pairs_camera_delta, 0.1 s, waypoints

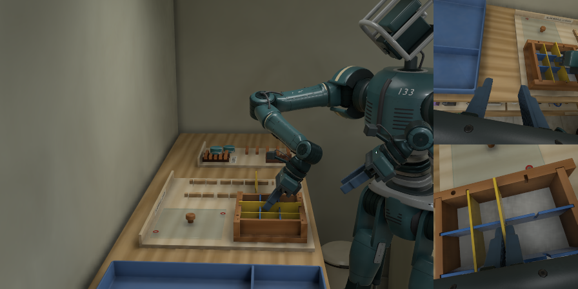R 155 186 1649, -56 78 27, 9 -27 96, 3. L 322 100 1341, -73 58 37, 26 -27 93, 40. Base. Camera 702, -2 -96 -27

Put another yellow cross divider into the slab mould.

R: position x=+0 y=+3 z=+0 rotation rx=+0.0 ry=-0.6 rz=-0.1 grip=-3 | L: position x=+1 y=+0 z=+0 | base forward=+0 left=+0 turn_left=+0.0
